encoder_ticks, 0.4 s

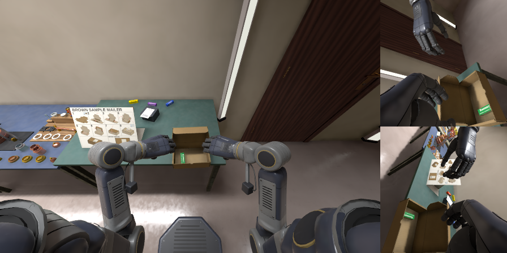R joints 49 8 -49 133 39 -95 -58, 381 -109 1112, 43 -1 -90, 30 94 13, 62, tips 15 8 125, 21 86 125, 4 85 125, -13 86 122, -27 88 109. L joints -20 6 24 133 35 -101 -65, 381 106 1114, 42 1 -91, -30 94 -13, 35, tips 15 -22 125, 21 -72 125, 4 -71 125, -12 -72 122, -28 -74 109. Torso joints 733. Base. Head 0 49. Camera 107 -3 1592, 66 0 -75, 0 -100 0
2606,2136,1489,3563,2488,966,1386,62,15,8,125,21,86,125,4,85,125,-13,86,122,-27,88,109,1816,2121,2324,3560,2450,902,1313,35,15,-22,125,21,-72,125,4,-71,125,-12,-72,122,-28,-74,109,733,0,0,2048,2048,2602

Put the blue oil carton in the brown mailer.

2601,2140,1487,3561,2486,969,1392,62,15,8,124,21,86,125,4,85,126,-13,85,122,-27,88,109,1820,2123,2326,3557,2453,900,1310,35,15,-22,125,21,-73,126,4,-71,125,-12,-72,122,-28,-74,109,733,37,37,2066,2046,2602
